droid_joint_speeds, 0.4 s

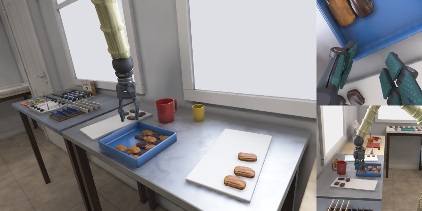R joints 131 1 23 106 -29 -34 -7, 687 -20 79, -4 2 -100, -75 66 5, 50. Torso joints 712. Base. Camera 194 -710 391, 67 68 -32, 68 -73 -12

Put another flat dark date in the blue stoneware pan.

[-0.14, -0.21, -0.04, -0.43, 0.31, -0.15, 0.49, 0.56, -0.001, 0.000, 0.000, 0.000]
